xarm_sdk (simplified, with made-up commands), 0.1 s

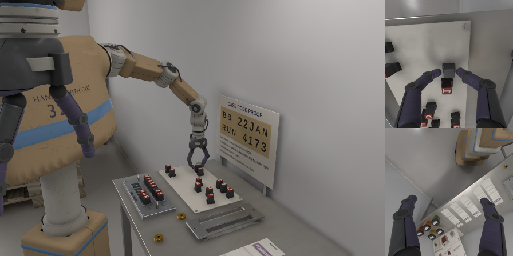R 338 -371 481, 0 0 -100, 0 100 0, 126, tips 0 -74 146, 0 74 147. L 254 622 32, 0 0 -100, 75 66 0, 30, tips 0 23 146, 0 -23 146. Base. Camera 580 -618 630, -26 92 -30, 96 28 0
right.set_servo_cartesian([338.3, -370.7, 481.0, -179.9, -0.1, 180.0])
right.set_gripper_position(850)
right.move_thumb(0.0, -74.4, 146.1)
right.move_index(0.0, 73.7, 146.7)
left.set_servo_cartesian([253.9, 622.2, 32.3, -179.9, -0.1, 131.5])
left.set_gripper_position(199)
left.move_thumb(0.0, 23.1, 145.8)
left.move_index(0.0, -23.0, 146.4)
base.move(0.0, 0.0, 0.0)

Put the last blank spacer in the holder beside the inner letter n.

right.set_servo_cartesian([338.2, -370.8, 481.0, -180.0, -0.2, 180.0])
right.move_index(0.0, 73.6, 146.8)
left.set_servo_cartesian([254.0, 622.4, 32.7, -180.0, -0.1, 131.5])
left.set_gripper_position(162)
left.move_thumb(0.0, 19.1, 145.8)
left.move_index(0.0, -19.0, 146.4)
